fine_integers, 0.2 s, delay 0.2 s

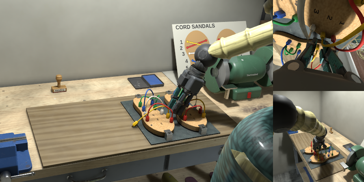R 691 -343 928, 12 40 -91, -96 27 -1, 19. Camera -191 627 1652, 67 -58 -46, -62 -78 8
69092,-34314,92846,-16736,22090,3540,1906

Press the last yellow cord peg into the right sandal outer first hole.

70074,-31453,99672,-17119,22167,2662,2407
